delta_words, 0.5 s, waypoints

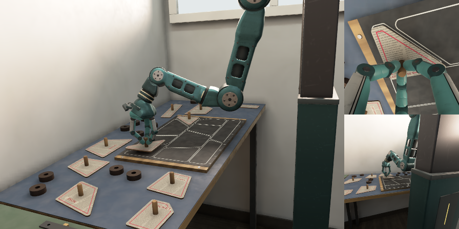R -125 408 1120, 0 100 0, 93 0 37, 7, tips 0 -11 151, 10 6 151, -11 6 151. Base. Camera 1287, -2 27 96, 100 6 0

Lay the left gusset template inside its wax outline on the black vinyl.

R left 1 down 6 near 2 tipaway 0 open 11t500523485i472483477m529483477 B500500500
